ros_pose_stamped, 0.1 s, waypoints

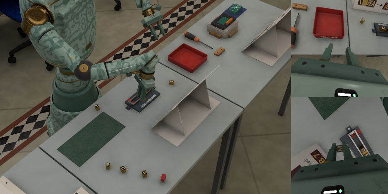R 540 -177 107, -14 -21 -97, -80 61 -2, 20. L 431 285 111, 64 -30 -70, -42 -91 0, 42. Base. Camera 1149 -1353 1474, -31 62 -72, 90 43 -1
right_pose: {position: {x: 0.5400, y: -0.1767, z: 0.1069}, orientation: {x: 0.439, y: -0.889, z: 0.066, w: 0.108}}
right_gripper: {position: 0.0201}
left_pose: {position: {x: 0.4309, y: 0.2848, z: 0.1110}, orientation: {x: 0.901, y: -0.199, z: 0.376, w: 0.084}}
left_gripper: {position: 0.0420}
base: {forward: 0.0000, left: 0.0000, turn_left: 0.000}

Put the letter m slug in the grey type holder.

right_pose: {position: {x: 0.5062, y: -0.1129, z: 0.0929}, orientation: {x: 0.563, y: -0.787, z: 0.152, w: 0.200}}
right_gripper: {position: 0.0010}
left_pose: {position: {x: 0.4308, y: 0.2849, z: 0.1110}, orientation: {x: 0.901, y: -0.195, z: 0.378, w: 0.087}}
base: {forward: 0.0000, left: 0.0003, turn_left: 0.000}
